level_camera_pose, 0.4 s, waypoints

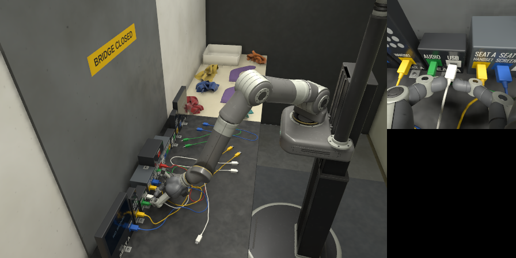R -210 1001 897, -80 60 6, 15 11 98, 8, tips 0 -19 161, 30 126 155, 0 12 159, -30 126 156. Camera 1047, -2 58 82, 100 3 0
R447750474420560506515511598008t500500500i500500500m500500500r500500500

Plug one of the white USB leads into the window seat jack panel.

R445750476420560506516511598000t500521485m500473482
